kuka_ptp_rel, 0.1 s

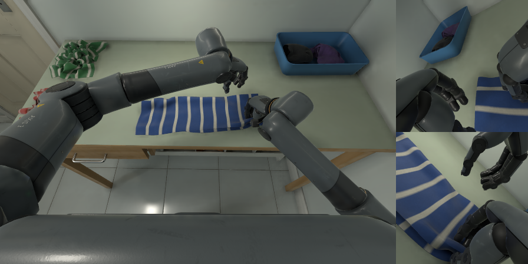R joints -1 41 -27 126 18 -68 31, 490 -196 818, 1 0 -100, 97 23 1, 15, tips 17 30 124, 25 62 125, 6 60 125, -14 60 121. L joints 62 24 -66 88 52 -56 23, 589 -126 882, 0 0 -100, -61 80 0, 37, tips 17 -20 124, 26 -74 125, 6 -74 125, -15 -74 121. Torso joints 633. Base. Head 0 60. Camera 116 1 1371, 50 0 -87, 0 -100 0

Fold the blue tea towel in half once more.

R: GRIP(3.1)
R: SET_thumb({thumb_x 0.0, thumb_y 1.5, thumb_z 0.2})
R: SET_index({index_x -0.1, index_y -2.0, index_z -0.2})
R: SET_middle({middle_x 0.0, middle_y -1.7, middle_z 0.1})
R: SET_ring({ring_x 0.1, ring_y -1.5, ring_z 0.0})
L: GRIP(37.1)
